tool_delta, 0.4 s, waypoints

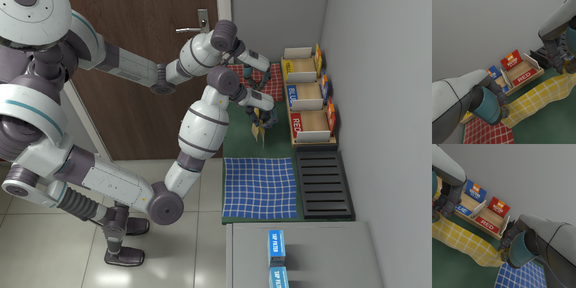R 81 981 875, 1 100 0, 100 -1 -4, 0, tips 17 51 151, 30 65 155, 6 71 152. L 83 981 1063, 0 100 1, -100 0 3, 0, tips 22 -48 152, 31 -66 154, 6 -63 153. Base. Camera 1125, -6 78 62, 100 8 0

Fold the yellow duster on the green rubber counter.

R499475501501500500500t507518493i499484493m500500500 L500526500500501500500t502481493i498515494m500504498 B500500500
